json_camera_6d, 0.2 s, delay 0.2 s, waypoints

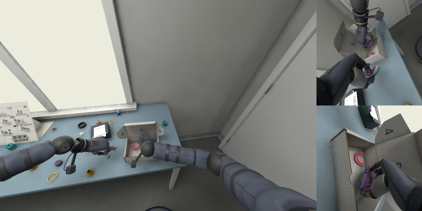R -77 267 711, 29 51 81, -72 -45 53, 42, tips 16 8 125, 15 84 126, 6 45 62, -10 43 56, -22 42 50. L -301 265 600, -7 65 76, -90 29 -34, 5, tips 15 -32 123, 16 -60 125, 7 -45 63, -10 -43 56, -22 -41 51. Base. Camera 721, 0 -76 -65
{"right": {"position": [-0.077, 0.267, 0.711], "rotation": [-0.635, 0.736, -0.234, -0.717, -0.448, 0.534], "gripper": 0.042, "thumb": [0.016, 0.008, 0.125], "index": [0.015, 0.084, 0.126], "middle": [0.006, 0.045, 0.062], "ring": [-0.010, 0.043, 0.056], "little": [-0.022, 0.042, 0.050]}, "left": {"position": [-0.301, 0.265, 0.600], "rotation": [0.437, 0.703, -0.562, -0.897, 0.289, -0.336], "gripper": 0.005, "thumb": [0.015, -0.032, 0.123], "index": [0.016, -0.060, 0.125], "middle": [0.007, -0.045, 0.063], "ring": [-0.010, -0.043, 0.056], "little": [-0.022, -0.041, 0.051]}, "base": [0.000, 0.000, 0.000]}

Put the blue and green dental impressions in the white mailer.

{"right": {"position": [-0.077, 0.295, 0.736], "rotation": [-0.632, 0.738, -0.236, -0.721, -0.450, 0.527], "gripper": 0.027, "thumb": [0.017, 0.018, 0.124], "index": [0.016, 0.074, 0.125], "middle": [0.006, 0.044, 0.063], "ring": [-0.010, 0.042, 0.056], "little": [-0.022, 0.042, 0.050]}, "left": {"position": [-0.300, 0.266, 0.599], "rotation": [0.444, 0.700, -0.560, -0.893, 0.293, -0.342], "gripper": 0.000, "thumb": [0.016, -0.042, 0.121], "index": [0.017, -0.051, 0.122], "middle": [0.006, -0.044, 0.064], "ring": [-0.010, -0.043, 0.056], "little": [-0.022, -0.041, 0.051]}, "base": [0.000, 0.000, 0.000]}
